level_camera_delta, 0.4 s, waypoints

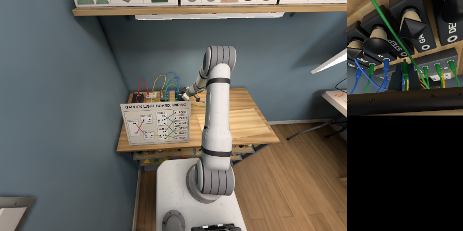R 40 687 675, -59 77 23, -36 1 -93, 11. Base. Camera 772, 0 80 59, 100 0 0

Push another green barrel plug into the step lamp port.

R500517500500500500489 B500500500
